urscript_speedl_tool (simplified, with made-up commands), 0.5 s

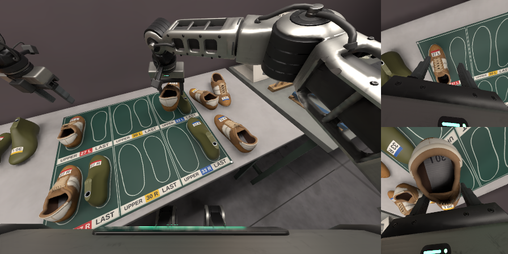R -77 319 423, 0 97 24, -100 0 -1, 72. L -478 309 364, 1 99 15, 100 0 -8, 66. Base. Head 0 53. Camera 447, 0 80 61, 100 0 0

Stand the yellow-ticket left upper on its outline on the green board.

right: speedl(in_tool([0.000, 0.015, 0.000, 0.01, -0.01, 0.01]), a=5)
right: rq_move(98)
left: speedl(in_tool([0.001, -0.028, 0.001, 0.01, -0.02, -0.14]), a=5)
left: rq_move(103)
set_base([0.000, 0.000, 0.000])
set_head([0.00, 0.00])
